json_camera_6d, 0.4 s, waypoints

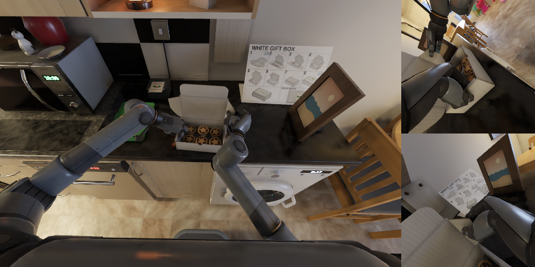R 129 -89 615, -34 -53 78, 93 -28 21, 4, tips 16 36 123, 24 56 124, 6 57 126, -14 43 57. L -102 4 679, 8 33 94, -99 -3 10, 3, tips 15 -36 123, 24 -55 125, 6 -56 124, -14 -42 56. Base. Head 1 52. Camera 590, 0 -61 -79
{"right": {"position": [0.129, -0.089, 0.615], "rotation": [-0.108, -0.798, -0.593, 0.935, -0.285, 0.213], "gripper": 0.004, "thumb": [0.016, 0.036, 0.123], "index": [0.024, 0.056, 0.124], "middle": [0.006, 0.057, 0.126], "ring": [-0.014, 0.043, 0.057]}, "left": {"position": [-0.102, 0.004, 0.679], "rotation": [-0.063, 0.942, -0.330, -0.995, -0.033, 0.097], "gripper": 0.003, "thumb": [0.015, -0.036, 0.123], "index": [0.024, -0.055, 0.125], "middle": [0.006, -0.056, 0.124], "ring": [-0.014, -0.042, 0.056]}, "base": [0.000, 0.000, 0.000], "head": [0.014, 0.914]}

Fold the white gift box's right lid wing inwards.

{"right": {"position": [0.132, -0.089, 0.616], "rotation": [-0.182, -0.794, -0.580, 0.839, -0.433, 0.330], "gripper": 0.036, "thumb": [0.016, 0.024, 0.123], "index": [0.026, 0.077, 0.124], "middle": [0.006, 0.077, 0.122], "ring": [-0.013, 0.041, 0.065]}, "left": {"position": [-0.104, 0.013, 0.690], "rotation": [-0.066, 0.936, -0.345, -0.995, -0.036, 0.094], "gripper": 0.000, "thumb": [0.021, -0.067, 0.108], "index": [0.022, -0.037, 0.117], "middle": [0.006, -0.043, 0.116], "ring": [-0.013, -0.042, 0.056]}, "base": [0.000, 0.000, 0.001], "head": [0.020, 0.906]}
